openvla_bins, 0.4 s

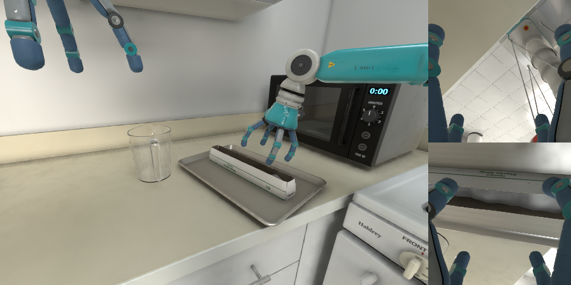R 140 20 497, -29 88 38, -12 36 -92, 107, tips 0 -60 124, 61 0 123, 0 60 123, -60 0 123. L -160 -85 193, 0 94 34, 91 -14 39, 126, tips 0 73 123, 73 0 123, 0 -73 123, -73 0 123. Camera 294, 0 -94 -34

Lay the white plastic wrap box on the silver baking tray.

131 95 115 128 128 128 217 128 128 128 128 128 128 128 128 128 128 128 128 128 128 128 128 128 128 255 128 128 128 128 128 128 128 128 128 128 128 128
